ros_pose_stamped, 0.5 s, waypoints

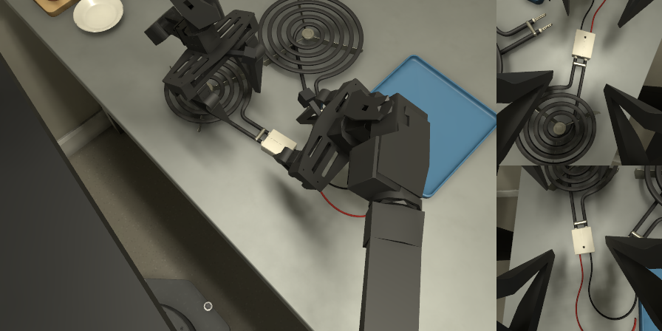R 459 16 66, -19 52 -83, 93 37 2, 66. L 434 111 72, 11 -43 -90, -96 -26 1, 66. Camera 246 -181 639, 22 33 -92, 80 -59 -2
right_pose: {position: {x: 0.4589, y: 0.0163, z: 0.0657}, orientation: {x: -0.535, y: -0.794, z: -0.171, w: 0.232}}
right_gripper: {position: 0.0660}
left_pose: {position: {x: 0.4336, y: 0.1110, z: 0.0718}, orientation: {x: 0.775, y: -0.590, z: 0.178, w: 0.139}}
left_gripper: {position: 0.0660}

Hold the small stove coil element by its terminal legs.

right_pose: {position: {x: 0.4584, y: 0.0186, z: 0.0599}, orientation: {x: -0.545, y: -0.785, z: -0.174, w: 0.237}}
left_pose: {position: {x: 0.4329, y: 0.1098, z: 0.0688}, orientation: {x: 0.783, y: -0.579, z: 0.180, w: 0.140}}
